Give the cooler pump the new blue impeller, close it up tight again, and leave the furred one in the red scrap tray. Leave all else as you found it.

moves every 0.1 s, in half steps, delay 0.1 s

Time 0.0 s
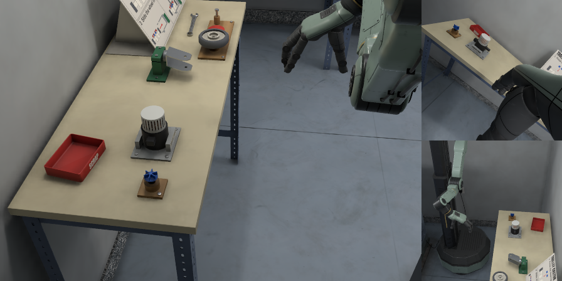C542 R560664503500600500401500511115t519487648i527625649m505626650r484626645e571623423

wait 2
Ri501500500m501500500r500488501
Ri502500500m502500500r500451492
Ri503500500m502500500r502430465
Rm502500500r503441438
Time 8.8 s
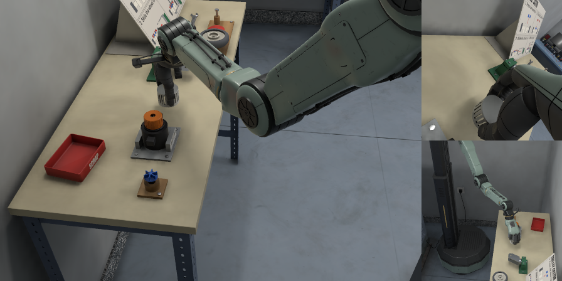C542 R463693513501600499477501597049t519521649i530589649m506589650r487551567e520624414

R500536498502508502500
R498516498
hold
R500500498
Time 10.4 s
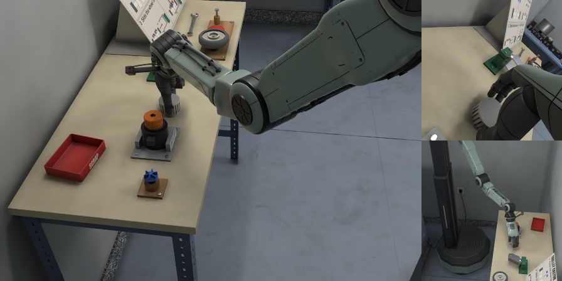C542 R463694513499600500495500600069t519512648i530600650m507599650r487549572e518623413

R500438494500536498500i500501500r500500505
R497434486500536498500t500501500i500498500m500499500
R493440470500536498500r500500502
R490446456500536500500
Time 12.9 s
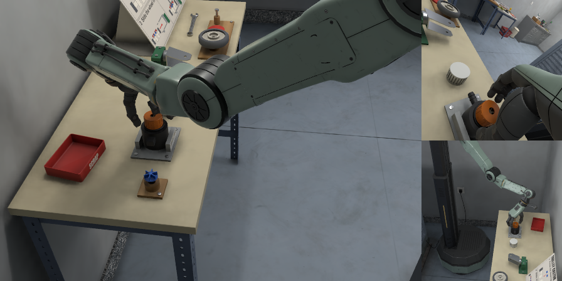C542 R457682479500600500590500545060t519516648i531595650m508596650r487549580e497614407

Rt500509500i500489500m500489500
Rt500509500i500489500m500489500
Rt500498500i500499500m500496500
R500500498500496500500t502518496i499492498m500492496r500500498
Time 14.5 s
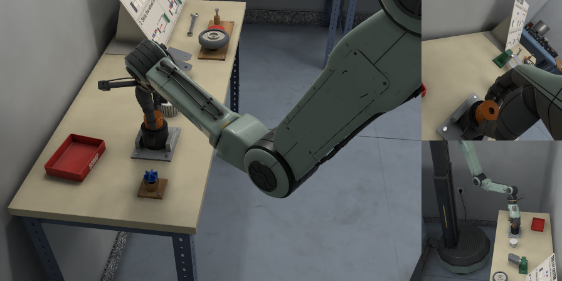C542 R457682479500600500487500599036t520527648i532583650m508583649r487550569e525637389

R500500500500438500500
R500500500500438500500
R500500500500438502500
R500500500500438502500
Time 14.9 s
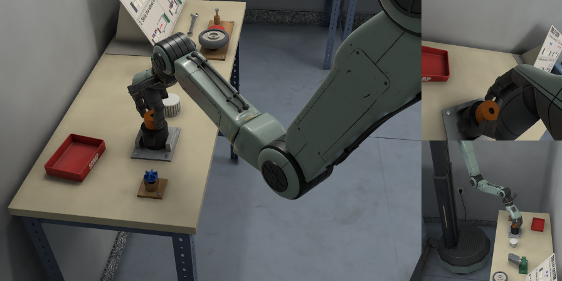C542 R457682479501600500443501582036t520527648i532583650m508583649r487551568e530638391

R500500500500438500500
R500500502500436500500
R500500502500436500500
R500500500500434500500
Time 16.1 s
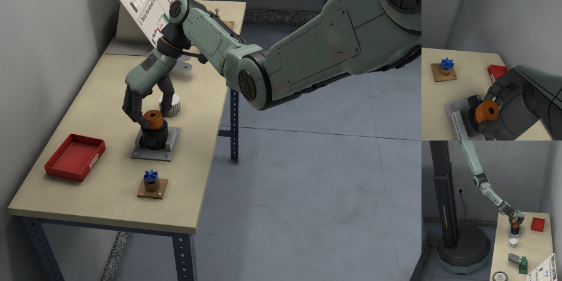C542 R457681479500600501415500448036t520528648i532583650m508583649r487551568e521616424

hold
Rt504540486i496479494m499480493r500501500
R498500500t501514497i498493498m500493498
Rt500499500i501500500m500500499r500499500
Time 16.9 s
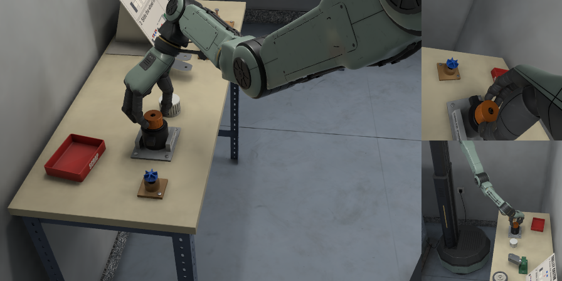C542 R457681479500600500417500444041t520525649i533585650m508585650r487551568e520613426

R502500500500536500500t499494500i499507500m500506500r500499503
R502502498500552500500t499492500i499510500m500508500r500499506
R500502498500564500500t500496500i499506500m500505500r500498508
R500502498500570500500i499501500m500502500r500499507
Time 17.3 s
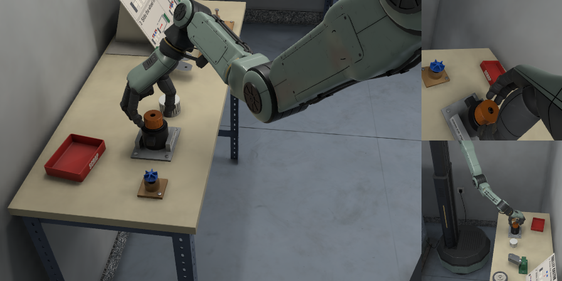C542 R457681479500600500404500473055t519518649i532593650m508592650r487549572e524621419

R500500498502570500500t500501500r500499505
R500500498502570500500t500501500r500500503
R500500498500570500500t500501500r500500502
R500502498500566500500
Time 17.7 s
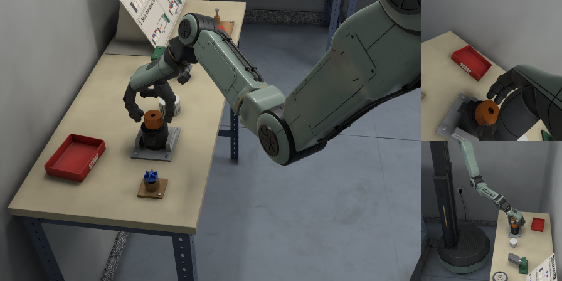C542 R457681479500600500404500527055t520519649i531593650m508593650r487548579e530633404

R500502500502564500500
R498502500502562500500
R498500500500562498500
R500500500500562498500
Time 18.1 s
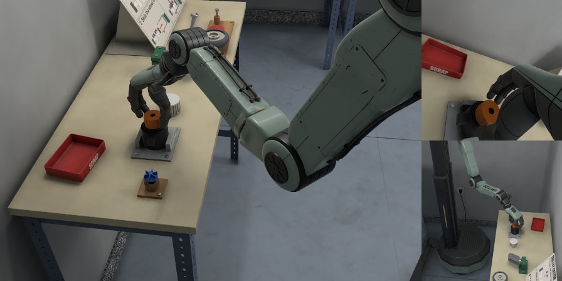C542 R457681479500600500432500573055t520519649i531593650m508593650r487548579e531638392

R500502498500562498500
R500502498500562500500
R498500500502562498500
R498502500502560498500
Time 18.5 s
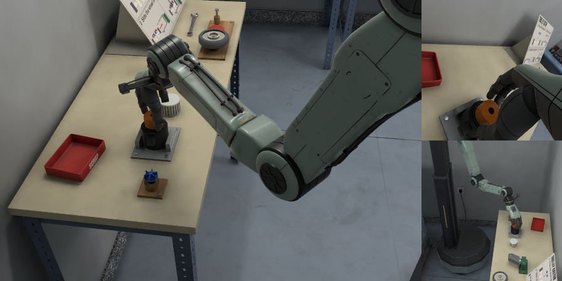C542 R457681479499600500468500595055t520519649i531593650m508593650r487548579e529638389

R498502500500564498500
R500502500498568498500
R500500500500570498500
R500500500500572498500
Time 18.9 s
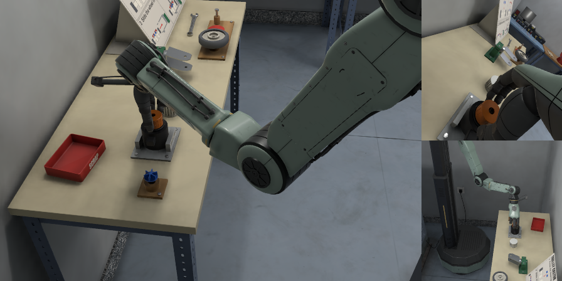C542 R457682479499600500517500598055t520519649i531593650m508593650r487548579e521635391

R498500500500574498500
R498500500498574498500
R500500500498572498500
R500498500498568498500
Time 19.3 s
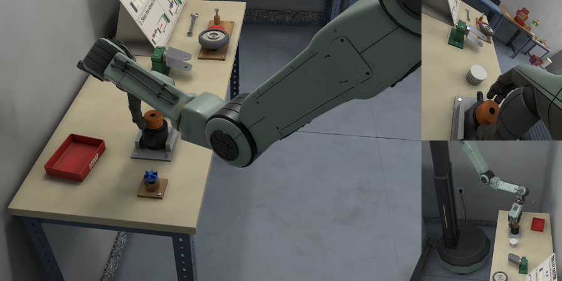C542 R457682479499600500567500574055t520519649i531593650m508593650r487548579e508627398

R500498498498560500500
R500498498500538500500
R500498500500514498500
hold
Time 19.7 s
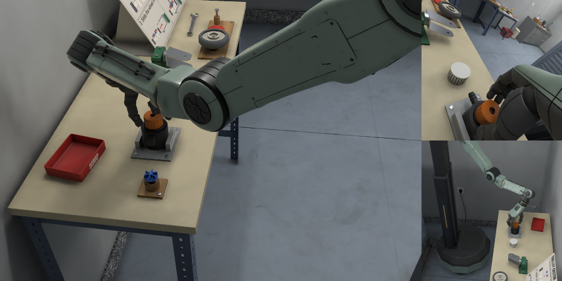C542 R457682479500600501590500545055t520519649i531593650m508593650r487548579e497614407

hold
Rt500501500i500499500m500499500
R500500500t500504500i500495500m500495500
Rt500508500i500495500m500492500
Rt500505500i500495500m500495500
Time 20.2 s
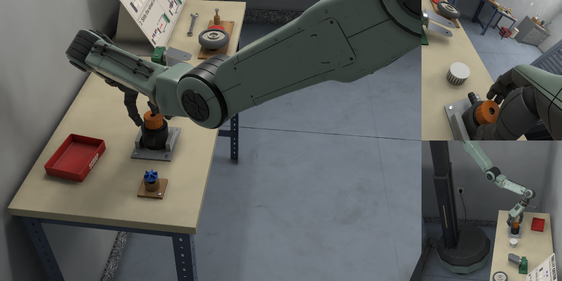C542 R457682479500600500589500545052t520520649i531591650m508592650r487548579e497613407

Rt500504500i500495500m500495500
R500500500500498500500t499500500i500499500m500499500
R500500500500482500500t501519496i499491498m500491497r500500498
R500500498500464500500t504539487i498482495m499482493r500500496
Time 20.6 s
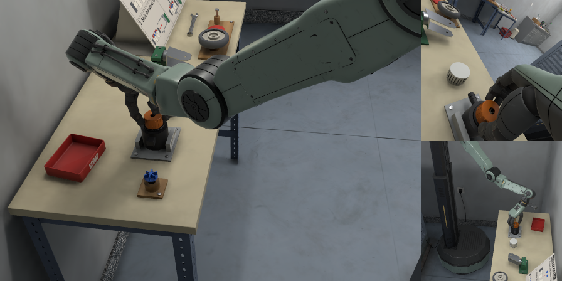C542 R457682479500600500589500545042t520524649i531586650m508586650r487548579e497614407

R502500498500448500500t505547481i498477493m499477491
R502500500500436500500t504543484i498480494m499479492r500500496
R502498500500428502500t503541485i497479494m500479492r500500497
R502498500500424502500t502536488i497481495m500481493r500500497
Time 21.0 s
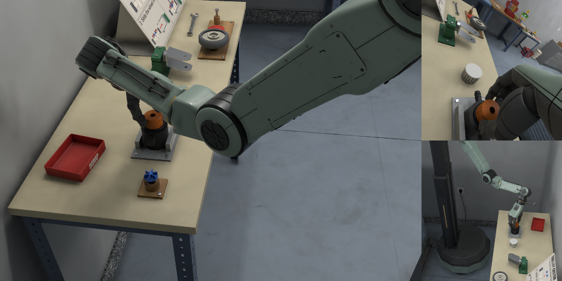C542 R457682479501600500566500575037t521528648i531584650m507584649r487548575e506625399

R502500500500422500500t501529491i498485496m500485495r500501497
R502500500500424500500t500523494i499489498m500488497r500501497
R502500500502428502500t499518496i499491499m500490498r500501497
R502500502500432502500t499515497i499492499m500491498r500501497
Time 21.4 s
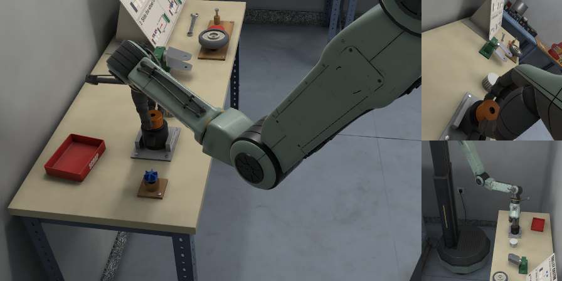C542 R457682479501600499514500599037t521528648i531584650m507585650r487549571e520635391

R502500502500434502500t499513498i499493499m500492498
R502500500500436502500r500501498
R502500500500438502500t499514497i499494498m500493498r500502499
R502500500500438500500
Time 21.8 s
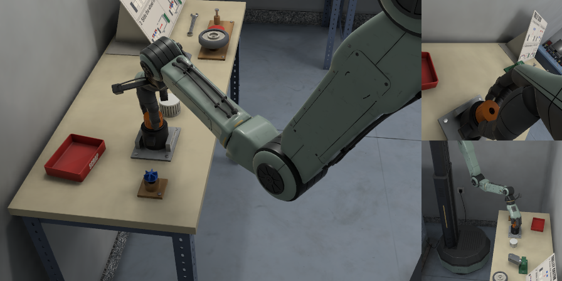C542 R457681479500600500458500591038t520526649i531584650m508584650r487551568e530639389

R500500500498438500500
R500500502498438502500t499517496i499492498m500491497
R502500502498438502500t500523494i499489498m500488496
R502500502498436500500t500525494i499488498m500488496
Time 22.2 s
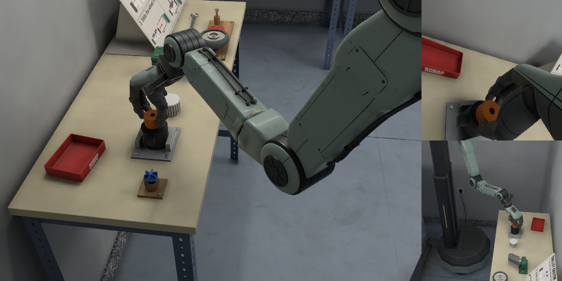C542 R457681479500600501421500562038t520527649i531584649m508584650r487552567e531637395

R500500502498436500500t500525493
R500500502498434502500
R500500502498430502500t499523494i498490497
R500500502498428500500t499521495i498491498m500489497
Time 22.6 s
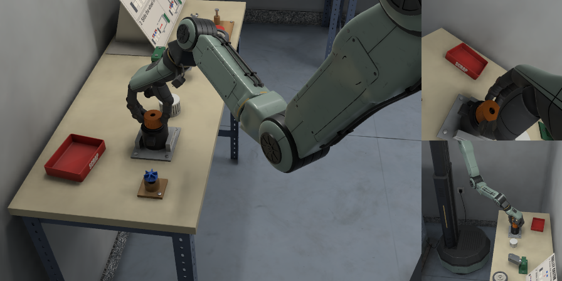C542 R457681479500600501403500523038t520527649i531584650m508584650r487552567e530633403

R500500502498426500500t499520495m500490497
R500500502498428500500
R498500502498434500500
R498498502498442500500
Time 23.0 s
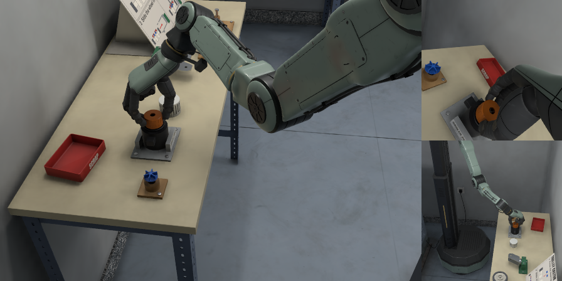C542 R457681479500600501405500468038t520527648i531584650m508584650r487552567e525623417

R498498500500466498500
R498500500500488498500
hold
hold
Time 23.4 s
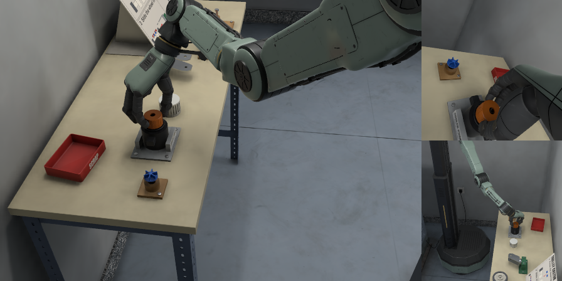C542 R457681479500600500418500443038t520527649i531584650m508584650r487552567e520614425

Rt499516497i499493499m500492498
Rt500505499i500498499m500497499
Rt500499500i500501500m500501500
R500500500500502500500
R500500500500508500500i500501500m500501500
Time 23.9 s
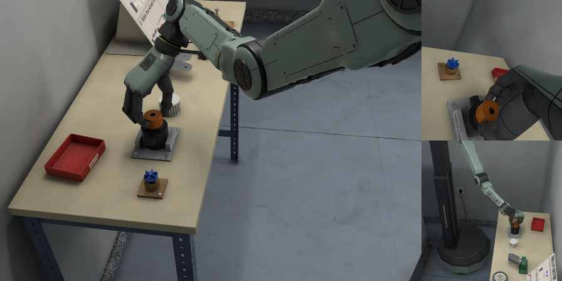C542 R457681479500600500417500444041t520525649i531585650m508585650r487552567e520614425

R500500500500518500500t499500500i500501500m500501500
R500500500500536500500t500498500i500503500m500503500
R500500500500554500500t500494500i500508500m500506500r500498503
R500500498500564500500t500493500m500506500r500497507
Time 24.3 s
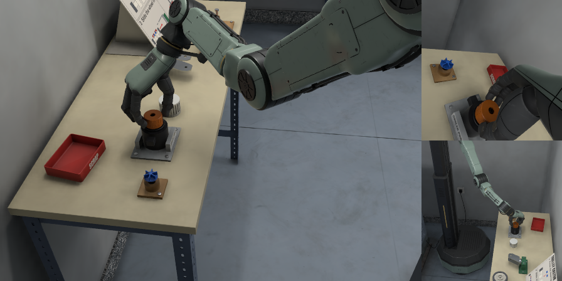C542 R457681479500600500407500462045t520523649i531588650m508588650r487552567e524622418

R500500498500570500500t500497500i500504500r500497508
R500500498500574500500r500499507
R500500500502572500500t500501500i500499500r500500505
R500500500502570500500r500500504
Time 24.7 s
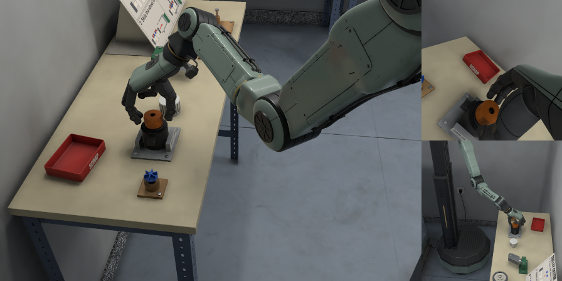C542 R457681479500600499401501516055t520519649i531593650m508593650r487549577e530633403

R500502498502566500500
R500502500502562500500
R498500500500562500500
R498500500500562500500
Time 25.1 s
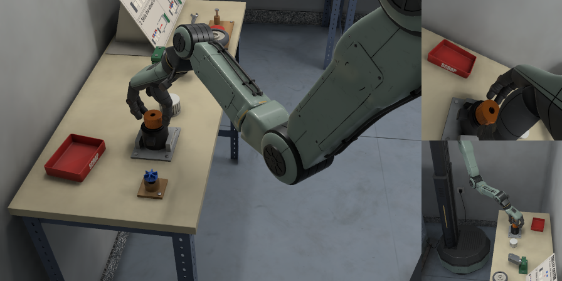C542 R457681479500600500421500561054t520519649i531593650m508593650r487549580e531638393

R500502500502560500500
R500502498502560498500
R500500498500562498500
R498500500500562498500
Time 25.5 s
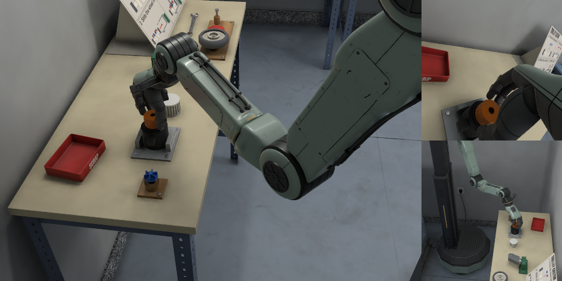C542 R457681479500600500452500588054t520519649i531593650m508593650r487549580e530639390

R498502500500562498500
R498502500500564498500
R500500500500566498500
R500500498500570498500
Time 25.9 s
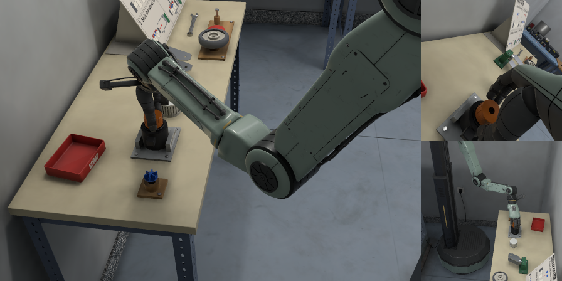C542 R457681479500600500499500600054t520519649i531593650m508593650r487549580e523637390

R498500498500576500500
R498500500500578498500
R500500500498576498500
R500500500498574498500
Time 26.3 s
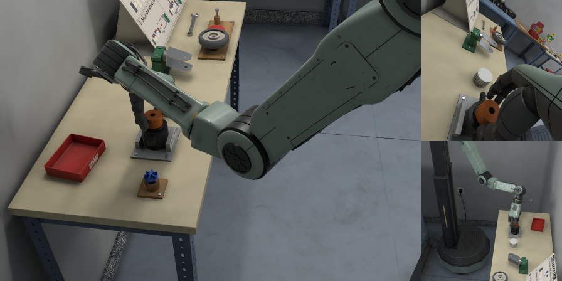C542 R457681479499600501559500581054t520519649i531593650m508593650r487549580e508626398

R500498500498568498500
R500498500498556498500
R500498498498532500500
hold
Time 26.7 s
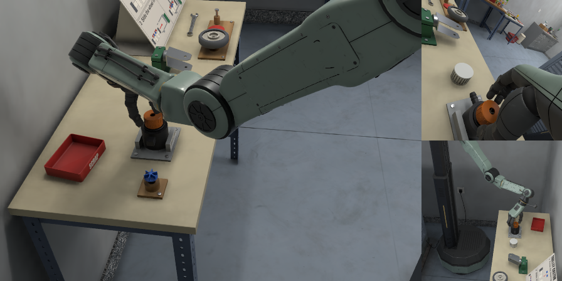C542 R457682479500600501587500548054t520519649i531593650m508593650r487549580e498615406

hold
hold
Rt500502500i500498500m500498500
Rt500506500i500495500m500495500
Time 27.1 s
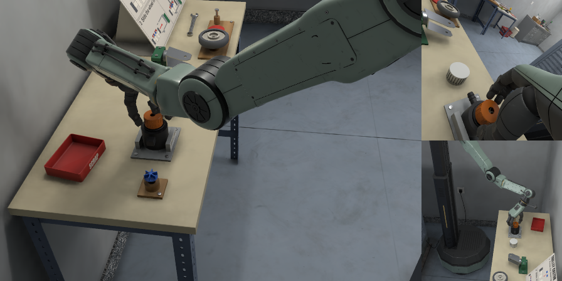C542 R457681479500600500589500545054t520519649i531593650m508593650r487549580e497614407

Rt500509500i500495500m500495500
R500500500t500505500i500495500m501495500
Rt500499500i500495500m501495500
R502500500500496500500t500508498i499496499m500496498
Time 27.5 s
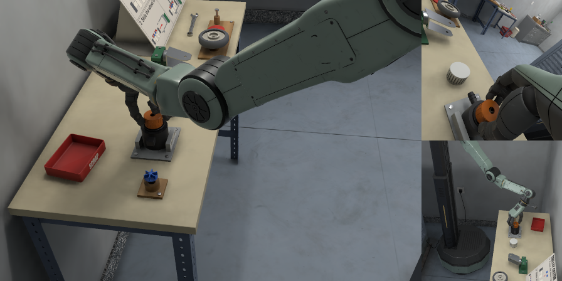C542 R457681479500600500589500545043t520525649i531587650m508587650r487549580e497614407

R500500500500482500500t502529492i498487497m499487495r500500497
R500500500500464500500t505547483i497479494m499480492r500500496
R500498500502448500500t505547481i498477493m499479492
R502498500502436500500t504546482i498477493r500500497
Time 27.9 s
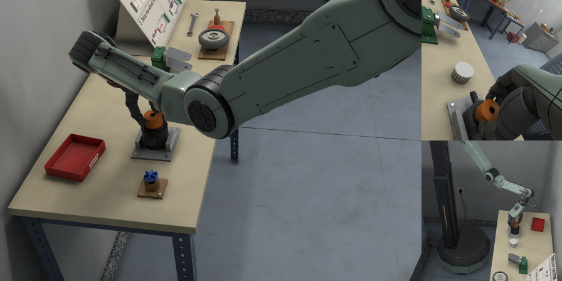C542 R457682479500600499579500561037t520528648i530585650m508585649r487549576e503622401

R502498502500428500500t503542484i498478494m500480493r500500497
R502498502500424500500t502537487i498481495m500482494r500500497
R502498502502424502500t502530491i498485497m500486496r500501497
R500500502502426502500t501524494i498488498m500489497r500501497
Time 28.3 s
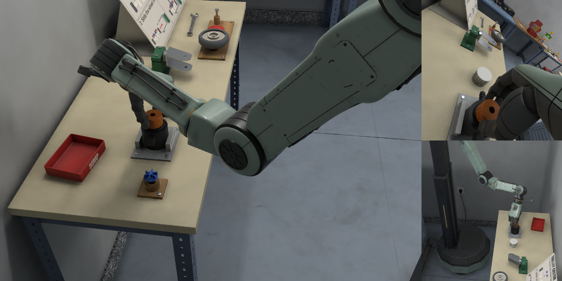C542 R457681479501600499535500594037t520528648i531585650m508585649r487549573e517633392

R500500502500428500500t500519496i498491498m500491498r500501497
R500500502500430502500t500516497i499492498m500493498r500501497
R500500502500434502500t500514497i499493498m500494498r500501497
R500500502500436502500r500501498
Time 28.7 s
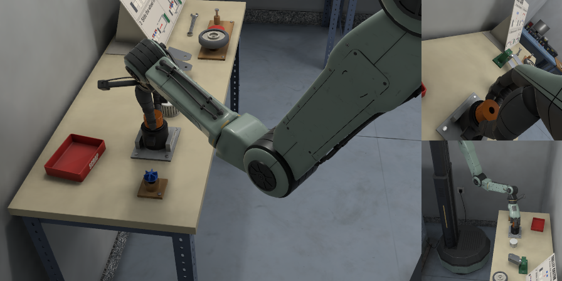C542 R457681479501600500487500599039t520527649i531585650m508585650r487550569e525637389

R500500502500438502500t500519495i499491498m500492497r500501499
R500500500500438502500t501526493i499488497m500489496
R500500502500438502500t501529492i498486497m500488496
R500498502498438502500t501530492i498485497m500487496
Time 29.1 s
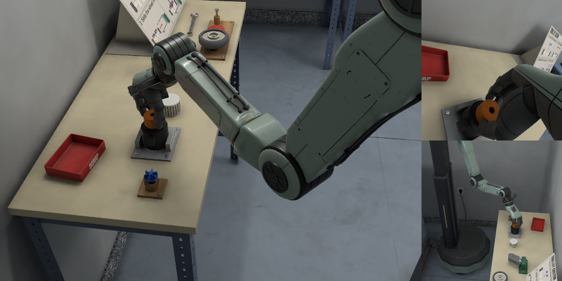C542 R457681479501600501443500582038t520527648i531585650m508585649r487551567e531639390

R500498502498438500500
R498500502498438500500t501529492i498486497
R498500500498436502500t501527492m500488496
R500500500498434502500t500524494i498488497m500490497
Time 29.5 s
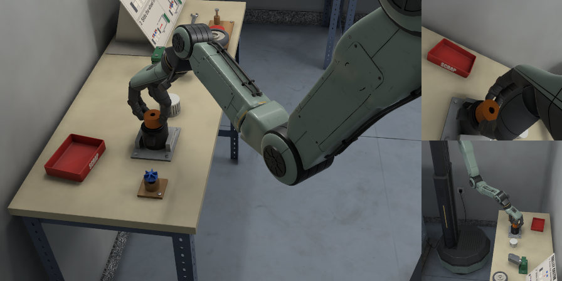C542 R457681479501600501411501546038t520528649i531585650m508585649r487551567e531636397

R498500500498430500500t500523494i499489497
R498500500498428500500t500521494m500491497
R500500500498428500500t500521495i499490498
R500498500498428500500t501523494
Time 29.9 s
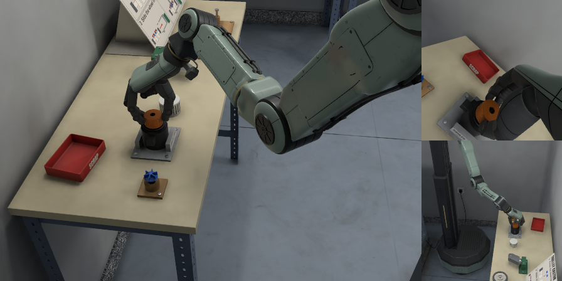C542 R457681479500600501400500495038t520527649i531585650m508585649r487551567e528629410

R500498500498432500500t501526493i498488497m500489496
R498498500498442500500t501527493i498487497m500488496
R498498498500466500500
R500498498
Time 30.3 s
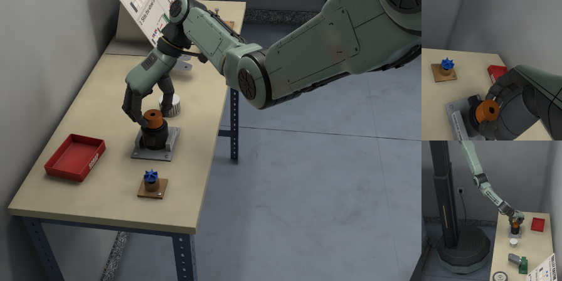C542 R457681479500600500415500447038t520527648i531585650m508585649r487551567e521615424

hold
hold
hold
Rt501520496i499491498m499491498
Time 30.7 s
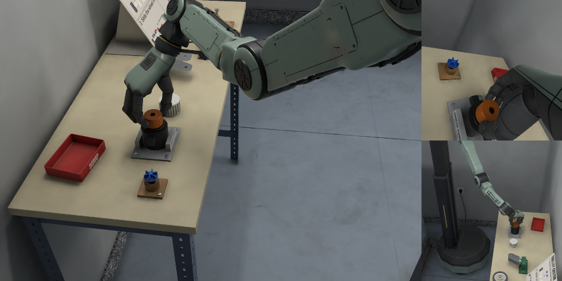C542 R457681479500600500417500444039t519527649i531585650m508585650r487551567e520614425

Rt500507499i500497499m500497499
Rt500499500i500501500m501500500
R500500500500502500500m501501500
R500500500500508500500i500501500m500501500
R500500500500518500500t500500499i500501500m500501500
R500500500500536500500t500498500i500503500m500503500
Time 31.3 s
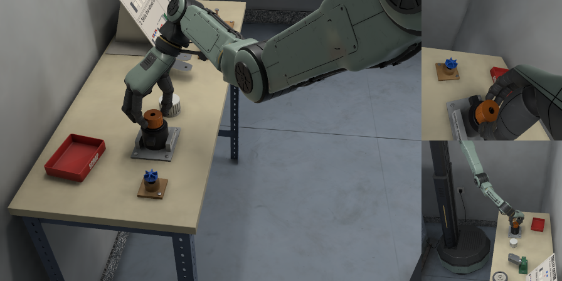C542 R457681479500600500415500447043t519525649i531587650m509587650r487551567e520615425

R500500500500554500500t500494500i499507500m500507500r500499503
R500500498500564500500i499505500m500505500r500497507
R500500498500570500500r500497508
R500500498500572500500t500499500r500499507
